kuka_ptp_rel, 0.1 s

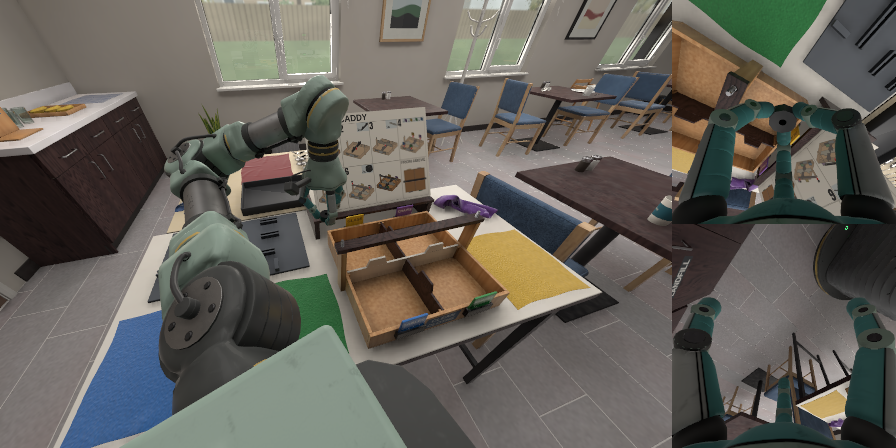R joints -2 126 5 120 -83 88 91, 335 -406 241, 0 0 -100, 0 100 0, 142, tips 0 -82 147, 71 41 147, -71 41 147. L joints 116 92 -88 126 -133 147 115, 276 452 206, 0 0 -100, -74 67 0, 24, tips 0 20 145, 18 -11 145, -17 -10 145. Torso joints 348. Base. Head 58 40. Camera 68 73 542, 40 65 -64, 85 -53 0

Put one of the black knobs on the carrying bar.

L: PTP_REL {A1 -0.09, A2 -0.72, A3 0.30, A4 0.85, A5 1.37, A6 -0.83, A7 4.20}
L: GRIP(9.4)
